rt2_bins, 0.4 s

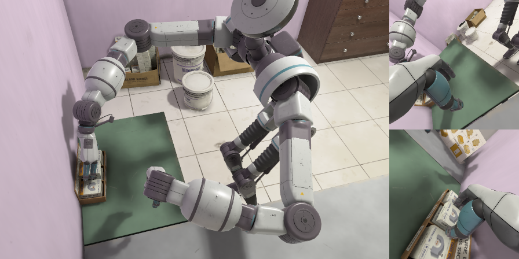R 861 83 877, 23 -3 -97, 13 99 0, 62, tips 22 16 153, 30 99 154, 6 99 155. L 635 316 942, 18 -3 -98, 15 99 0, 75, tips 21 -10 154, 29 -106 155, 6 -106 155. Base. Camera 727 979 2036, -23 -63 -74, -95 31 3

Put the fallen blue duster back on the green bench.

0 128 128 128 128 128 128 114 128 116 129 128 136 129 128 133 129 128 128 128 128 128 128 95 128 128 128 128 128 128 128 128 128 128 128 128
